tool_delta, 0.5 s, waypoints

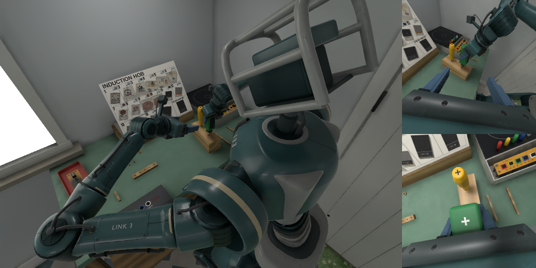R 22 579 752, -25 89 38, 85 2 52, 42. L -72 464 581, 51 50 70, 81 0 -59, 86. Base. Camera 1488, -2 67 75, 100 3 0

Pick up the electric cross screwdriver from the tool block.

R531499439500500500490 L500500500 B500500500
